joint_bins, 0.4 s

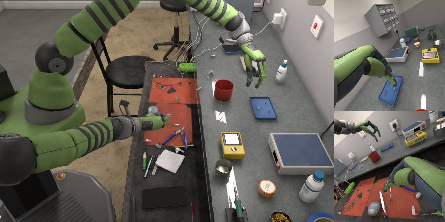R joints -25 89 38 97 -3 -32 8, 298 479 105, -46 73 -50, 85 53 0, 0, tips 17 34 146, 16 55 144, 6 34 76. L joints 69 35 8 72 -127 -58 75, 510 775 215, 32 -18 -93, -92 15 -35, 14, tips 16 -18 147, 15 -59 144, 6 -35 81. Torso joints 492. Camera 909 -84 895, -52 52 -68, 71 71 0

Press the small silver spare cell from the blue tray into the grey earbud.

128 128 128 128 128 128 128 0 128 128 128 128 128 128 128 128 128 114 135 120 108 103 124 119 16 128 129 128 128 130 127 129 128 126 128
